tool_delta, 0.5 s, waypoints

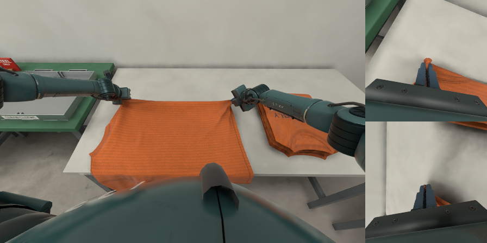R 261 522 576, -11 75 65, 53 60 -60, 4. L -296 506 582, -5 77 64, 100 -1 9, 5. Base. Head 10 50. Camera 1378, 0 77 64, 100 0 0

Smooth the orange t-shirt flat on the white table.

R500500501500500500497 L500500501500500500502 B631522499
